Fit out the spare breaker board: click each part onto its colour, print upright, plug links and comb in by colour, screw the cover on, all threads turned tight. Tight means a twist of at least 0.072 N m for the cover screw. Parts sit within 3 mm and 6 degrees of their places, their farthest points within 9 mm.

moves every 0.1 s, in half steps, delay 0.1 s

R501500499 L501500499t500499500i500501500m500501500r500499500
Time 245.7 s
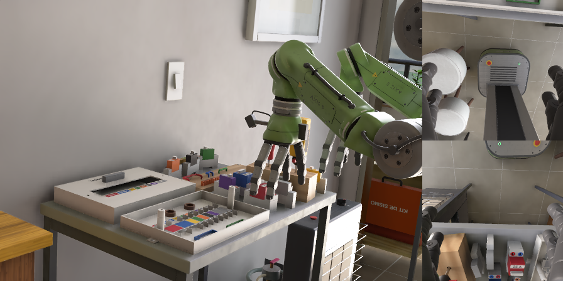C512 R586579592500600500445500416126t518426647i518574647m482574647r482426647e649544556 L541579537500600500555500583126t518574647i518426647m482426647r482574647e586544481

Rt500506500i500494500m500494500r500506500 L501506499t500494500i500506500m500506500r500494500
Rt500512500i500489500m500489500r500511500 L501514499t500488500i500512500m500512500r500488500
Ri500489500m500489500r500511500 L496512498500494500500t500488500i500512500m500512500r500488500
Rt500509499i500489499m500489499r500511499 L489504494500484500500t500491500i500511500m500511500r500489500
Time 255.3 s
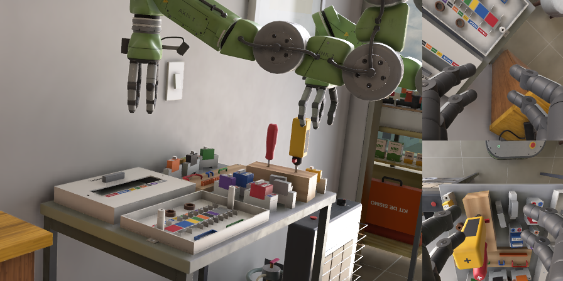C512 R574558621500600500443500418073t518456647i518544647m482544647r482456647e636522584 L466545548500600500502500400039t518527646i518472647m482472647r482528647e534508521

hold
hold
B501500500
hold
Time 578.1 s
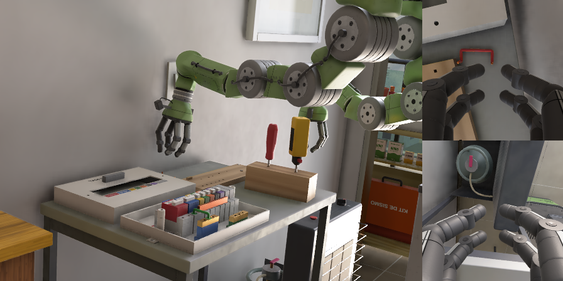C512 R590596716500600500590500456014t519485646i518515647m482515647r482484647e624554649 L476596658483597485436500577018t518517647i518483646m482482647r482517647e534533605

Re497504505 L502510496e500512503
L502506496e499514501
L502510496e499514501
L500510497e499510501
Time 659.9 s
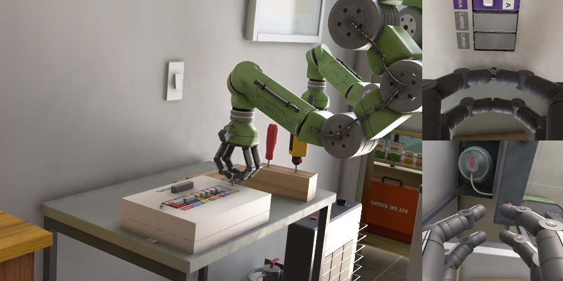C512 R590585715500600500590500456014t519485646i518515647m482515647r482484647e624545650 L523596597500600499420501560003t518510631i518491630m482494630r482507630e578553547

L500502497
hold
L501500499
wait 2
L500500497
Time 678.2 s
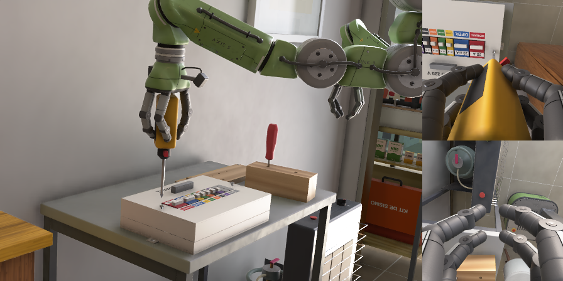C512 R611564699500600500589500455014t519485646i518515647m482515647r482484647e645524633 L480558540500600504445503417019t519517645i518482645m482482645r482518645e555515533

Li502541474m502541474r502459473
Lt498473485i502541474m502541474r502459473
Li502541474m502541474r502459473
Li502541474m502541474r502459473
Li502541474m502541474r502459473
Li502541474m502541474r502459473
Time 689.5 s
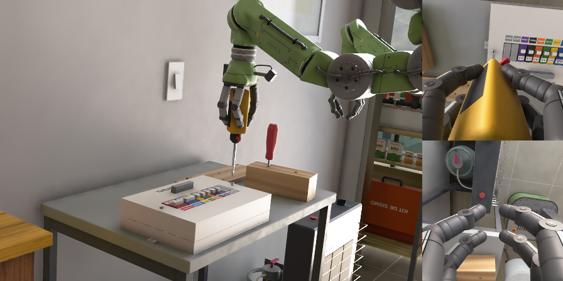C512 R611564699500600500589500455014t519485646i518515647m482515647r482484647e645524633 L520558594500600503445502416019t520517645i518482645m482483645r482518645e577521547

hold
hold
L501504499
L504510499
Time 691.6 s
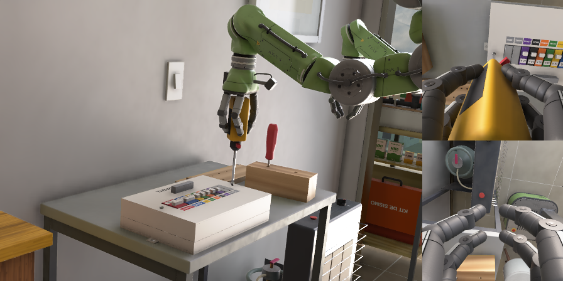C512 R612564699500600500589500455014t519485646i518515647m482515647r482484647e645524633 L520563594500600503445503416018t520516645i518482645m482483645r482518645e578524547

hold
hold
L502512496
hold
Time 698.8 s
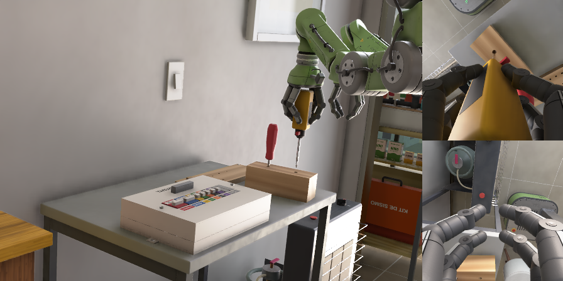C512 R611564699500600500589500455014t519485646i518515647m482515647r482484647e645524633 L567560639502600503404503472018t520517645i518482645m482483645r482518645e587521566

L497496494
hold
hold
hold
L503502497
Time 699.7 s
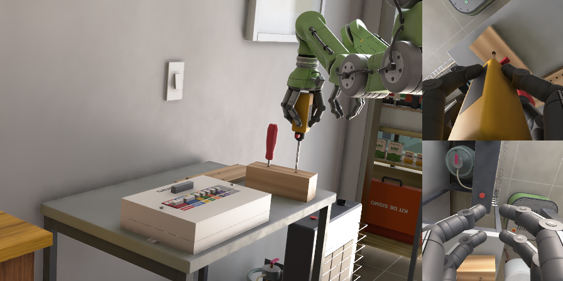C512 R611564699500600500589500455014t519485646i518515647m482515647r482484647e645524633 L567563638502600503404503472018t520517645i518482645m482483645r482518645e587523566

L502510496
hold
hold
hold
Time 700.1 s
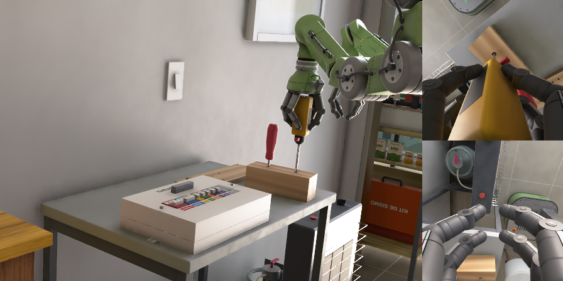C512 R611564699500600500589500455014t519485646i518515647m482515647r482484647e645524633 L567564638502600503404503472018t520517645i518482645m482483645r482518645e588524566

L500514497
L499532496
L499546496
L500550497
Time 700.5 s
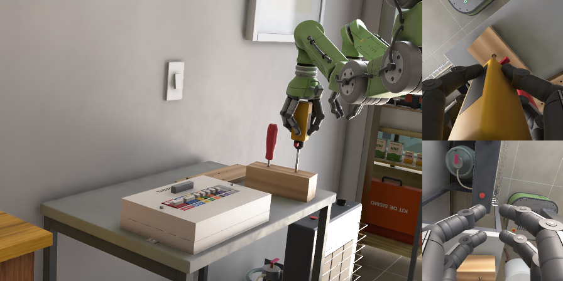C512 R612564699500600500589500455014t519485646i518515647m482515647r482484647e645524633 L567571638502600502404503472018t520517645i518482645m482483645r482518645e588527565

L500546497
L500534497
L500518497
hold
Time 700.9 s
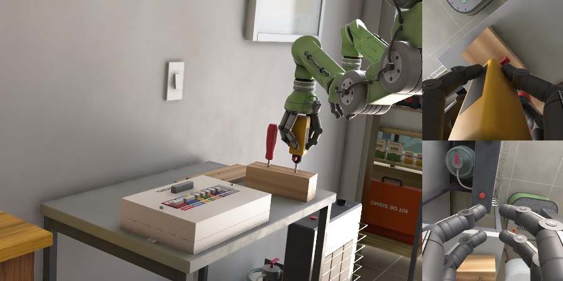C512 R611564699500600500589500455014t519485646i518515647m482515647r482484647e645524633 L567579638502600502404503472018t520517645i518482645m482483645r482518645e588531564

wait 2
L500498497t499485494i500523490m500523490r500477490
Lt500499500i500501500m500501500r500499500
Lt500501500i500499500m500499500r500501500
Lt500501500i500499500m500499500r500501500
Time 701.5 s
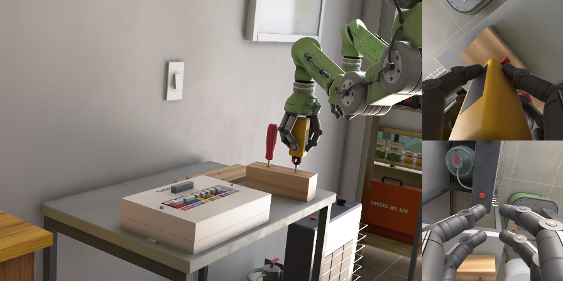C512 R611564699500600500589500455014t519485646i518515647m482515647r482484647e645524633 L567579638502600503404503472021t520518645i518481645m482482646r482519646e588532564

Lt500501499i500499499m500499499r500501499
Lt500502499i500498499m500498499r500502499
Lt499510500i500491500m500490500r500510500
Lt498517501i500484501m500483501r500516501
Lm500485501
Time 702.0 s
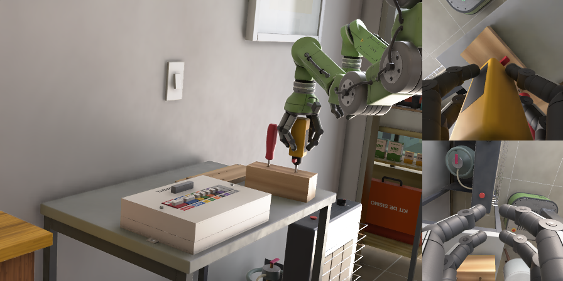C512 R612564699500600500589500455014t519485646i518515647m482515647r482484647e645524633 L567579638502600503404503472039t520528645i518472645m482473646r482528646e588531564

Lt499507501i500492501m500492501r500508501
Lr500502500
Li500501500
Li500501500
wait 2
L502484496
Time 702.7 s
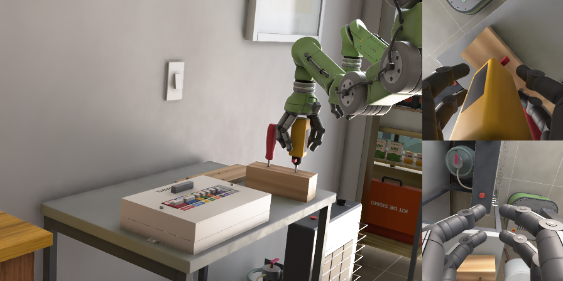C512 R612564699500600500589500455014t519485646i518515647m482515647r482484647e645524633 L567579638502600503404503472054t519535646i518465646m482465647r482535646e588531564

L502466496
L500444497
L500430497
L500420497
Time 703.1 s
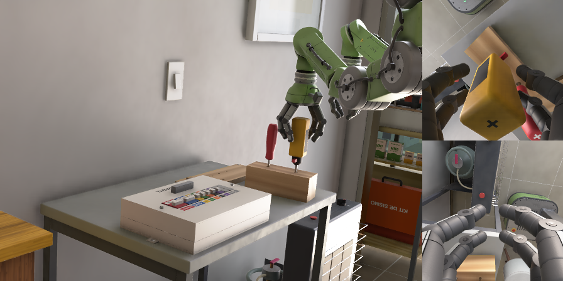C512 R611564699500600500589500455014t519485646i518515647m482515647r482484647e645524633 L567568638502600503404503472054t519535646i518465646m482465647r482535646e588527565

L500418497
L500418497
L500424497
L500442497
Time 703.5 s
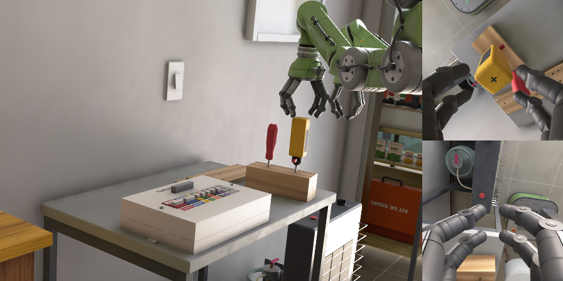C512 R612564699500600500589500455014t519485646i518515647m482515647r482484647e645524633 L567552638502600503404503472054t519535646i518465646m482465647r482535646e587516567

L500462497
L500480497
hold
hold
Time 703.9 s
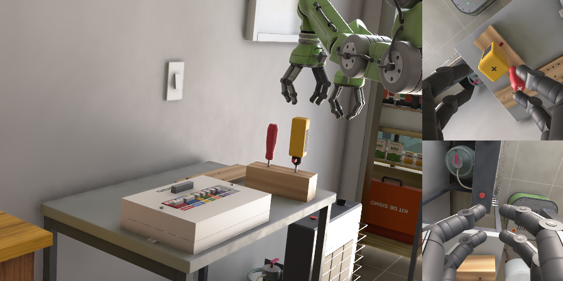C512 R611564699500600500589500455014t519485646i518515647m482515647r482484647e645524633 L567546638502600503404503472054t519535646i518465646m482465647r482535646e587512568

hold
hold
hold
hold
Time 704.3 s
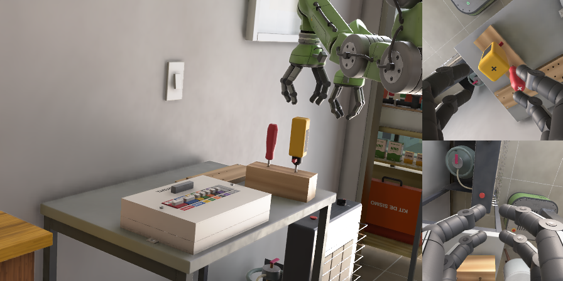C512 R611564699500600500589500455014t519485646i518515647m482515647r482484647e645524633 L567546638502600503404503472054t519535646i518465646m482465647r482535646e587512568

hold
hold
hold
hold
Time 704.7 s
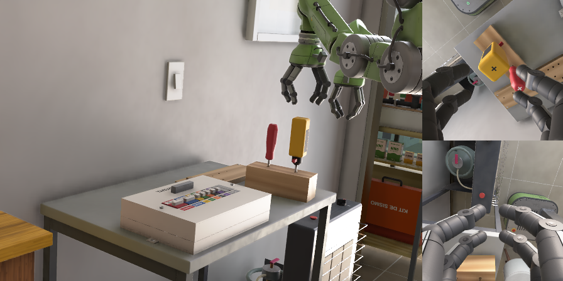C512 R612564699500600500589500455014t519485646i518515647m482515647r482484647e645524633 L567546638502600503404503472054t519535646i518465646m482465647r482535646e587512568

done
